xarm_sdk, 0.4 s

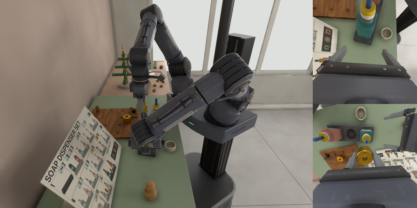R 437 7 242, 0 -1 -100, 61 79 0, 46. L 473 114 109, -32 -48 -81, -83 55 0, 110. Base. Camera 768 644 672, -47 -73 -50, -84 54 0
right.set_servo_cartesian([436.9, 7.3, 241.5, -179.8, 0.3, 142.6])
right.set_gripper_position(352)
left.set_servo_cartesian([473.1, 114.1, 108.9, 179.7, -35.6, -123.2])
left.set_gripper_position(848)
base.move(0.0, 0.0, 0.0)

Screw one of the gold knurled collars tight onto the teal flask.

right.set_servo_cartesian([420.6, 31.2, 203.7, -180.0, -0.2, 148.2])
right.set_gripper_position(272)
left.set_servo_cartesian([459.6, 71.7, 44.2, 180.0, -40.0, -134.4])
